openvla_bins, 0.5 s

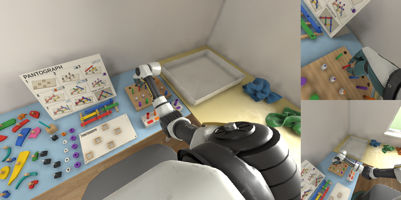R -79 -100 829, -1 57 82, -79 -51 34, 0, tips 15 36 125, 16 59 126, 6 43 74, -9 40 66, -21 39 59. Base. Head -29 54. Camera 702, 1 -57 -82

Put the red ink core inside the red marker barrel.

129 118 112 128 123 121 0 129 132 126 129 125 127 128 128 124 128 128 124 129 128 126 128 128 128 128 128
